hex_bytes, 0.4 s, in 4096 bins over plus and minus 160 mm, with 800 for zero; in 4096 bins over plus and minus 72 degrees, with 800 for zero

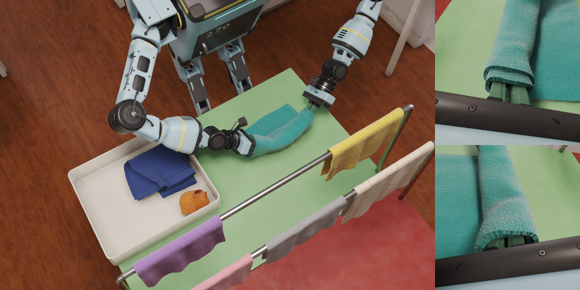R 99 1542 861, 85 51 17, 42 -43 -80, 4. L 251 1543 956, -52 50 -69, -53 45 72, 6. Base. Camera 2372, -4 87 49, 100 4 0

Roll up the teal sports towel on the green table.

800807804800800800F867C980377E81D7F9801EB4800800800
